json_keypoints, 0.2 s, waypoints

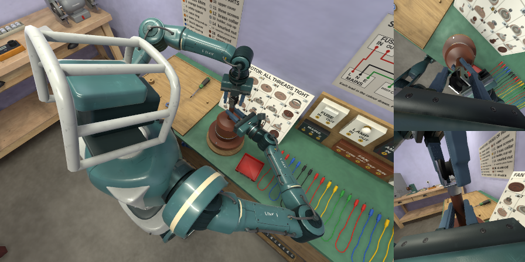R 453 -42 262, 16 99 0, 99 -16 0, 22. L 454 -43 324, 0 1 -100, 46 -89 -1, 52. Base. Camera -10 -288 928, 36 37 -85, 67 -74 -3
{"right": {"points": [433.9, -160.5, 261.4, 432.3, -38.7, 262.1, 473.5, -45.3, 261.9]}, "left": {"points": [453.7, -43.8, 444.4, 470.3, -75.2, 324.3, 436.8, -11.0, 324.6]}, "base": [0.0, 0.0, 0.000]}

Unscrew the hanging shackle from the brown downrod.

{"right": {"points": [434.0, -160.5, 261.7, 438.5, -39.7, 261.9, 467.9, -44.4, 262.0]}, "left": {"points": [453.1, -42.8, 444.4, 454.3, -78.3, 324.3, 452.3, -6.0, 324.6]}}
